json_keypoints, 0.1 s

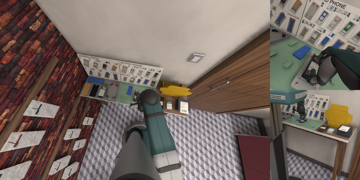R -28 509 36, -31 17 -94, 28 96 8, 15, tips 17 25 106, 17 67 107, 6 44 74. Base. Head 85 69. Camera -55 229 988, 3 36 -93, 100 -8 0
{"arm": {"points": [9.2, 489.6, 148.0, -32.9, 492.6, 34.3, -23.1, 526.3, 37.0], "thumb": [16.8, 25.5, 105.7], "index": [17.4, 67.4, 106.5], "middle": [5.9, 43.8, 73.7]}, "base": [0.0, 0.0, 0.000], "head": [1.488, 1.200]}

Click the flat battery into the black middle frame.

{"arm": {"points": [10.1, 494.1, 146.0, -32.3, 490.5, 32.2, -21.7, 527.4, 33.5], "thumb": [17.0, 23.1, 106.6], "index": [17.1, 70.4, 107.5], "middle": [6.2, 43.9, 73.7]}, "base": [-0.3, 0.0, -0.001], "head": [1.486, 1.200]}
